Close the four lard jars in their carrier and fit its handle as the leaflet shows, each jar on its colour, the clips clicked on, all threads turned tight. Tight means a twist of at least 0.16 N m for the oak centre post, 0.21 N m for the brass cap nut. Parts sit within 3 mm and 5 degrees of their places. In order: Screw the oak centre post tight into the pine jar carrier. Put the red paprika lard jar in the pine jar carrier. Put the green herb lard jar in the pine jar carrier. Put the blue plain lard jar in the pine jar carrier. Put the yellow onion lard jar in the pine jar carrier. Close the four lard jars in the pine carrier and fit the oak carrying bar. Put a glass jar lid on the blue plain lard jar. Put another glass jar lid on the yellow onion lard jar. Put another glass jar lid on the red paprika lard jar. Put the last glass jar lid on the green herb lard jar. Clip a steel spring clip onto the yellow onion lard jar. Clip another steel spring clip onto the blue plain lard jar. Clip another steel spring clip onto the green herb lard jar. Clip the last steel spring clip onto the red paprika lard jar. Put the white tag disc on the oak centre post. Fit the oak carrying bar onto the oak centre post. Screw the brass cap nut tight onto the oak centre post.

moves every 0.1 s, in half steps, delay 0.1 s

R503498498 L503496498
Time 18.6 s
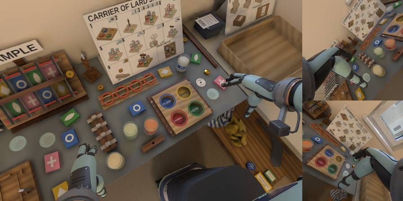C566 R561592294500600500462500593080t513490603i518589604m503590605e638552304 L474597250500600500538500408081t513510603i518411604m503410605e456592172

L502496499
L497498502502498499500
L490500506504498495500
L482502509505496492500e494520506
L474506516507496489500e492526514
L468510524508496486500e489534513
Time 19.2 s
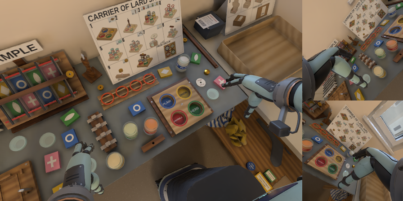C566 R561592294500600500462500593080t513490603i518589604m503590605e638552304 L471597252504600502540500408081t513510603i518411604m503410605e455595172

L462516530509494485500e490536518
L503496498500500500500e500498500
hold
hold
hold
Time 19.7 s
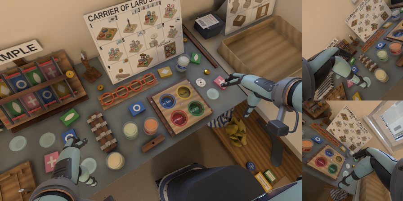C566 R561592294500600500462500593080t513490603i518589604m503590605e638552304 L467599255510599504541500409081t513510603i518411604m503410605e454598174

hold
R501498502
R509500511
R516504526
R522508543
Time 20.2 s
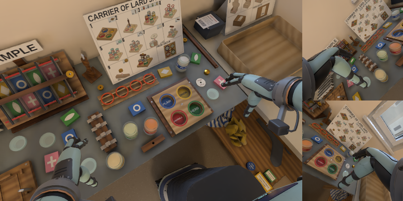C566 R562592296500600500462500593080t513490603i518589604m503590605e639552305 L467599255510599504541500409081t513510603i518411604m503410605e454598174

R527512556
R529512559
R527512556
R521508541
R513504525
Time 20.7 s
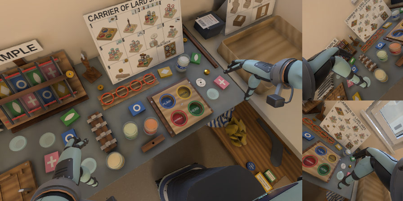C566 R568596310500600499462501593080t513490603i518589604m503590605e650559307 L467599255510599504541500409081t513510603i518411604m503410605e454598174

R509500511
R504498502
hold
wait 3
R503496498
R505494497
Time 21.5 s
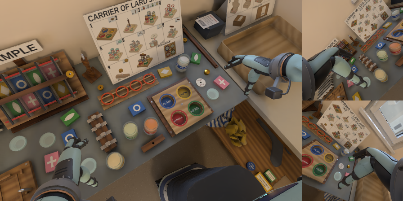C566 R570597314500600500462500593080t513490603i518589604m503590605e652560308 L467599255510599504541500409081t513510603i518411604m503410605e454598174

hold
hold
hold
hold
R502500496497500502500
R504506491490500504500
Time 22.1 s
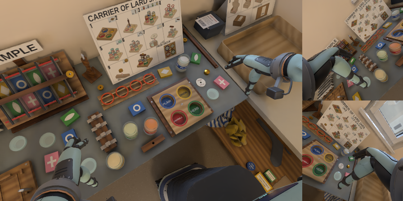C566 R570596314500600499462501593080t513490603i518589604m503590605e652560307 L467599255510599504541500409081t513510603i518411604m503410605e454598174

R505512485484500505500
R506516480478500506500e511512503
R507518472470500509500e514512501
R507518465462502511500e521520504
R505518459456504516500e524524504
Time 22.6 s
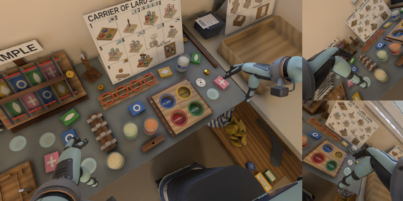C566 R570601307494597479462518591080t513490603i518589604m503590605e655563308 L467599255510599504541500409081t513510603i518411604m503410605e454598174

R504514453449508517500e528526504
R505506447443510518500e531524500
R502498442436514523500e535530500
R499484442429518525500e538532498
R500470446421524525500e541532494
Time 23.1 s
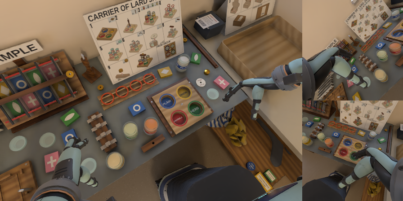C566 R570603292473570434464556575080t513490603i518589604m503590605e663569308 L467599255510599504541500409081t513510603i518411604m503410605e454598174

R499454456417530525500e543532490
R496442470410536525500e544532487
R495430489404542524500e543530483
R497424514400548521500e547528478
R500424538397552519500
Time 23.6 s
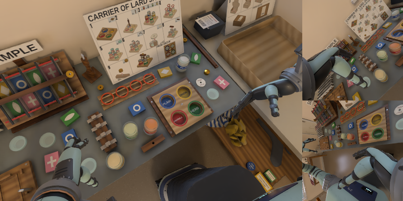C566 R567585283438495422463590523080t513490603i518589604m503590605e675577305 L467599255510599504541500409081t513510603i518411604m503410605e454598174

R506430564394558515500
R514446588392560512500
R524466607389562510500
R534492620385564504500
R545520620386564502500
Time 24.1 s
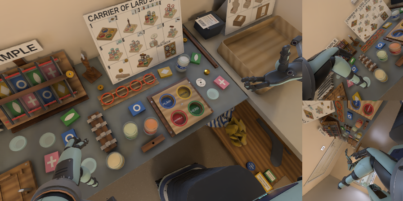C566 R570570309418443505447573458080t513490603i518589604m503590605e687582296 L468599255510599504541500409081t513510603i518411604m503410605e454598174

R558548614387564499500
R569574601389564495500
R577594580391564494500
R582604553394560492500
R586606529399558492500
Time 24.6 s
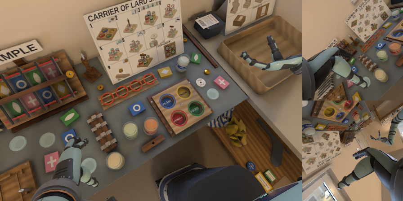C566 R588591339449500586416519450080t513490603i518589604m503590605e696580283 L468599255510599504541500409081t513510603i518411604m503410605e454598174

R584600507403554494500
R578582494410552499500e505478469
R571566482417550499500e501474471
R562554471423546500500e499478475
R551540464431540502500e498480478
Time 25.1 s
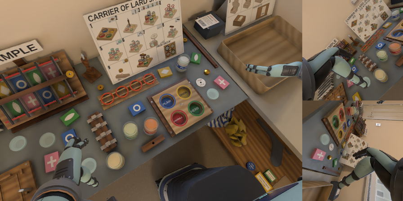C566 R611617338490573568400493493080t513490603i518589604m503590605e698574273 L468599255510599504541500409081t513510603i518411604m503410605e454598174

R543530462438536503500e497482483
R534520460444532504500e496482486
R525512461451528504500e495484489
R519508465458522505500e495488491
R513504468464518503500e496490493
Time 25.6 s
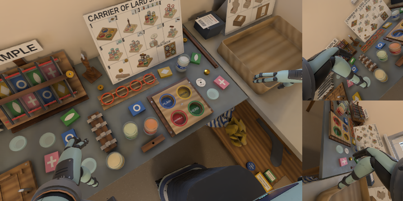C566 R621625327501598521404495528080t513490603i518589604m503590605e697568266 L468599255510599504541500409081t513510603i518411604m503410605e454598174

R509500473473514502500e495492496
R508498479480512503500e496494498
R506498487485508502500e498496501
R505498492
R502498496
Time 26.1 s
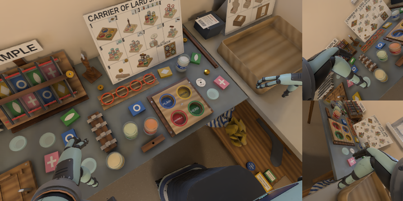C566 R622626321500600500408500539080t513490603i518589604m503590605e696565264 L468599255510599504541500409081t513510603i518411604m503410605e454598174

hold
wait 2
L498498501502500499500
L490502506502498496500
L482508513503498493500e494518513
L478512521505498490500e491528520
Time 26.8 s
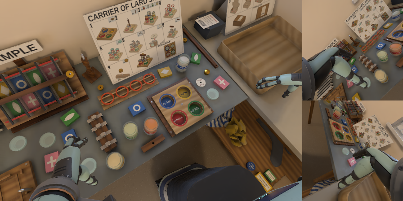C566 R623626320500600500408500539080t513490603i518589604m503590605e696565264 L466599256511599505542500409081t513510603i518411604m503410605e454599174

L472518531508498486500e489534523
Re500504504 L470526542508498486500e489538532
L471532555508500486500e488544545
L478536567508502486500e488544554
L489544582506504487500e490542567
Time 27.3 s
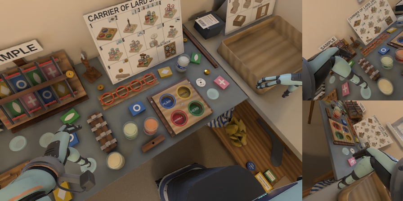C566 R622626320500600500408500539080t513490603i518589604m503590605e696565264 L459606267524597511543499410081t513510603i518411604m503410605e451608182

L502546595503508489500e492538582
L514546604503512493500
L528544612502514499500e501520598
L543538612499516506500e506506602
L552530609498518513500e512494603
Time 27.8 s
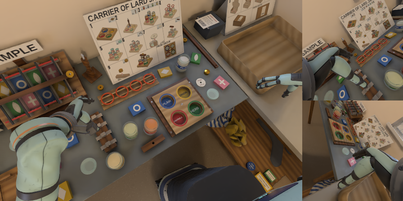C566 R622626320500600500408500539080t513490603i518589604m503590605e696565264 L460619294533594508534496406081t513510603i518411604m503410605e450616205

L558524603499518517500e517484597
L556516592501516521500e521476588
L553508578501516525500e522470578
L545504566501514525500e523466568
L536498555502512522500e523466556
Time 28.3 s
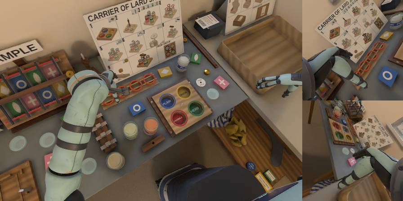C566 R623626320500600500408500539080t513490603i518589604m503590605e696565264 L474626321518598500518497402081t513510603i518411604m503410605e455610230

L528494542502510522500e522470543
R501496497 L521494527502506518500e517478532
L511494514502504511500e510486517
L504496507
hold
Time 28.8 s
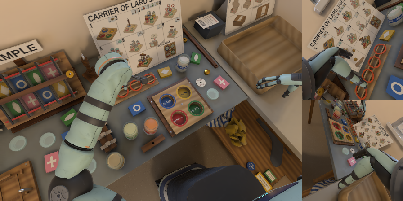C566 R623626321500600500408500539080t513490603i518589604m503590605e696565264 L480626331500600499511499401081t513510603i518411604m503410605e459602241

hold
hold
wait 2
L501494494
hold
L500494496
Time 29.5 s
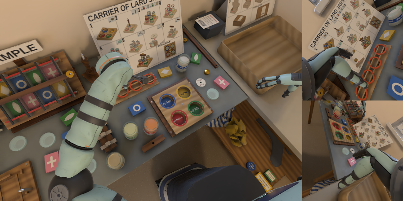C566 R623626321500600500408500539080t513490603i518589604m503590605e696565264 L480626332500600500511500401081t513510603i518411604m503410605e459602241

hold
hold
R501482497 L501482497
R501466497 L501466497
R501462497 L501462497
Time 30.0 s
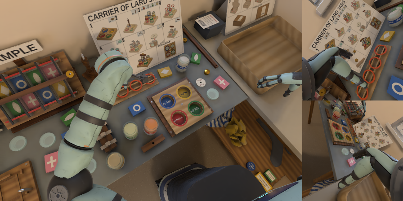C566 R623624321500600500408500539080t513490603i518589604m503590605e696565263 L480623331500600500510500401081t513510603i518411604m503410605e459601241

R501468497 L501468497
R501480497 L499480498
hold
hold
hold
hold
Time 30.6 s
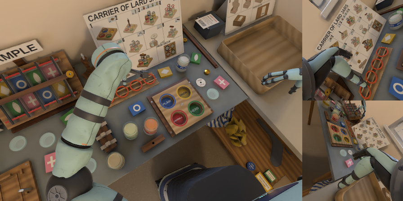C566 R622618321500600500408500539080t513490603i518589604m503590605e696564262 L480618331500600500511500401081t513510603i518411604m503410605e460598242

hold
L501496497
R500498496
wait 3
B504500503
B515501511
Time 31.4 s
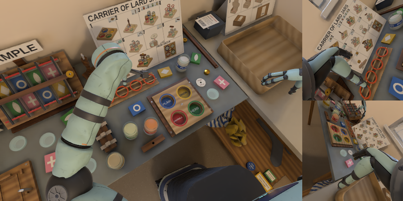C566 R622618320500600500408500539080t513490603i518589604m503590605e696564262 L480618331500600500511500401081t513510603i518411604m503410605e460598242

B529503521
B540504530
B545505534
L496500500500500500500 B545505534
B538504529
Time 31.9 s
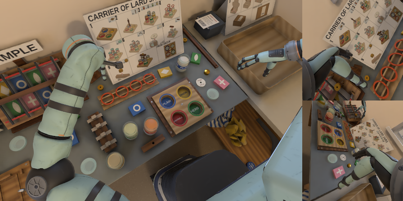C566 R600619341500600500404500529080t513490603i518589604m503590605e682565286 L458619338501600499520499402081t513510603i518411604m503410605e449598245

B526502519
B511501508
hold
R507494493500500500500
R503498501
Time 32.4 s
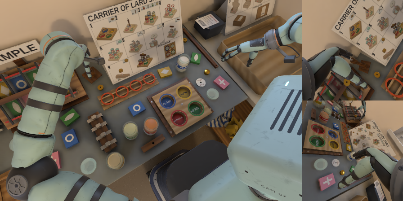C566 R590618347500600500403500525080t513490603i518589604m503590605e671564300 L448618338500600500525500403081t513510603i518411604m503410605e440597246

R497502507
hold
hold
hold
hold
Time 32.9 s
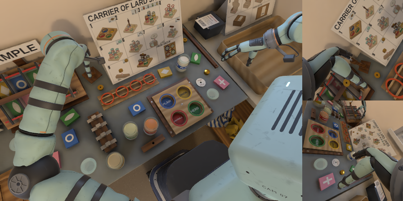C566 R589619348500600500403500525080t513490603i518589604m503590605e671564302 L447619338500600500525500403081t513510603i518411604m503410605e441598246

Li499500500m500506500
R500498500 L500500500i498500500m500528495
Li496500500m501547477
Li496500500m501543464
Lm503523467
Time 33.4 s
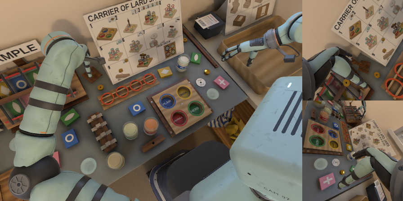C566 R589618348500600500403500525080t513490603i518589604m503590605e671565302 L447619339500600500525500403067t513510603i515411604m502450592e441598247

Lm502507481
Lm500502493
Lm500501495
L498496501t500498501i500503501
L492494510500496500500t500492501i500509501
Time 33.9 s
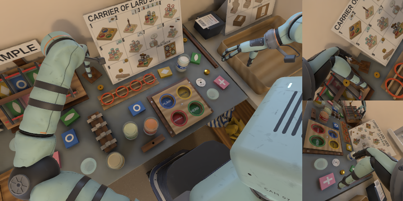C566 R589618348500600500403500525080t513490603i518589604m503590605e671564302 L447619338500600500525500403060t513511603i513412604m505464564e441598246

L482490525500490500500t500488501i500512501
L470486542500482500500t500488501i500510500
L462486556501478502500
L461494559501478502500t500495499i500506499
L464506552501480502500t500497498i500508499
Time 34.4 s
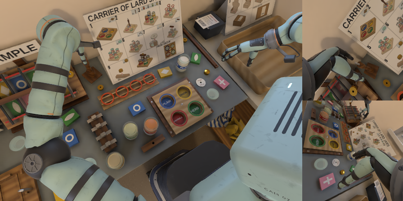C566 R589618348500600500403500525080t513490603i518589604m503590605e671564302 L440617350501600499538499408038t513496606i513427606m505464562e446596256

L477516531502486503500t500493499i500504500
L492520510t500499500
L497514499t500489500i500512499m500500499
Lt500499500i500502500m500499500
Lt500496500
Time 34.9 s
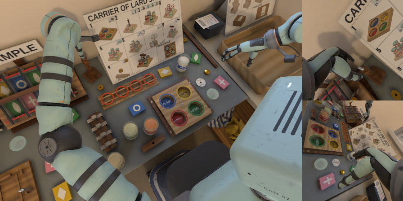C566 R589618348500600500403500525080t513490603i518589604m503590605e671564301 L436621356500600500546500411025t513488605i513438605m505464562e451597264

Li500496500m500500501
L501498497t500499500
L500504496502500499500
L498512497
L498516497
